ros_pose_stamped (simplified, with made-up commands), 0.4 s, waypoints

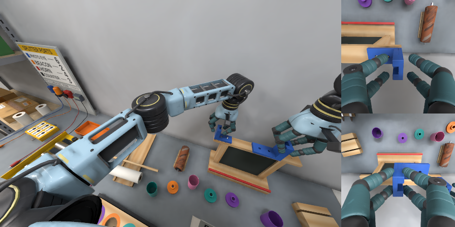R 444 -230 390, 0 0 -100, -1 100 0, 12, tips 18 -14 130, 19 14 130, -19 14 130, -19 -14 130. L 545 -53 293, 0 1 -100, 0 100 1, 33, tips 18 25 131, 19 -24 131, -19 -24 131, -19 25 131. Base. Head 22 41. Camera 133 30 700, 70 28 -66, 37 -93 0
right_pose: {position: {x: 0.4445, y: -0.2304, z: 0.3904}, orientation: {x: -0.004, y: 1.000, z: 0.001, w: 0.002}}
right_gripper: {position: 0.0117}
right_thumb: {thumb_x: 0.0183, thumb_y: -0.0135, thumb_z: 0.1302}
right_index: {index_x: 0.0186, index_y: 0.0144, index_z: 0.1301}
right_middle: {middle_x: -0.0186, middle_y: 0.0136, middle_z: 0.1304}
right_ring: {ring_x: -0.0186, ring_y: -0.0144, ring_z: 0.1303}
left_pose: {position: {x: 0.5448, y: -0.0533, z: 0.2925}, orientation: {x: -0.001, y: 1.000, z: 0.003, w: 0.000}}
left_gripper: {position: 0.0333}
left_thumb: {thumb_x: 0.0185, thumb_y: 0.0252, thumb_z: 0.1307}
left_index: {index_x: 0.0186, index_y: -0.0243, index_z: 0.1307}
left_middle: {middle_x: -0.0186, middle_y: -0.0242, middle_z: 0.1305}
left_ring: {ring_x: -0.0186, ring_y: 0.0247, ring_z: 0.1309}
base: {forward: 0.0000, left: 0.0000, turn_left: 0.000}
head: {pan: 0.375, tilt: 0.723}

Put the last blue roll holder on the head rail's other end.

right_pose: {position: {x: 0.5354, y: -0.3753, z: 0.3392}, orientation: {x: -0.009, y: 1.000, z: 0.003, w: 0.011}}
right_gripper: {position: 0.0001}
right_thumb: {thumb_x: 0.0183, thumb_y: -0.0014, thumb_z: 0.1251}
right_index: {index_x: 0.0186, index_y: -0.0084, index_z: 0.1182}
right_middle: {middle_x: -0.0186, middle_y: -0.0096, middle_z: 0.1181}
right_ring: {ring_x: -0.0186, ring_y: 0.0096, ring_z: 0.1174}
left_pose: {position: {x: 0.5442, y: -0.0542, z: 0.3340}, orientation: {x: 0.000, y: 1.000, z: 0.003, w: 0.000}}
left_gripper: {position: 0.0339}
left_thumb: {thumb_x: 0.0185, thumb_y: 0.0256, thumb_z: 0.1306}
left_index: {index_x: 0.0186, index_y: -0.0254, index_z: 0.1307}
left_middle: {middle_x: -0.0186, middle_y: -0.0254, middle_z: 0.1305}
left_ring: {ring_x: -0.0186, ring_y: 0.0256, ring_z: 0.1308}
base: {forward: -0.0002, left: 0.0001, turn_left: 0.000}
